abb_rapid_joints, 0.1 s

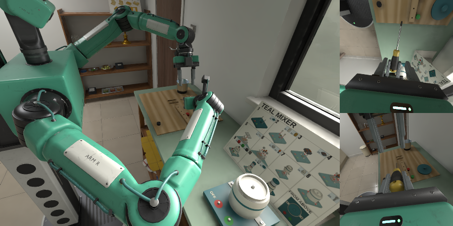R joints 79 56 -74 103 130 -49 -51, 609 -136 256, 13 89 -43, 99 -14 0, 33. L joints 122 11 -114 77 140 -66 134, 619 -68 312, -5 -36 -93, 99 -15 1, 50. Torso joints 601. Base. Camera 275 -729 647, 30 76 -57, 94 -35 3
T_ROB_R: MoveAbsJ [78.5,55.6,-73.7,102.6,130.4,-48.6,-51.3], vmax, fine, tool0;
T_ROB_R: g_MoveTo 32.6;
T_ROB_L: MoveAbsJ [122.1,11.1,-114.0,77.3,139.6,-66.4,134.5], vmax, fine, tool0;
T_ROB_L: g_MoveTo 50.3;
Set_torso [601.3];
Set_base [0.0,0.0,0.0];

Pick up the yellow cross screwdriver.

T_ROB_R: MoveAbsJ [80.5,53.9,-72.7,94.9,131.9,-64.5,-58.6], vmax, fine, tool0;
T_ROB_R: g_MoveTo 0.1;
Set_base [0.1,0.0,0.0];
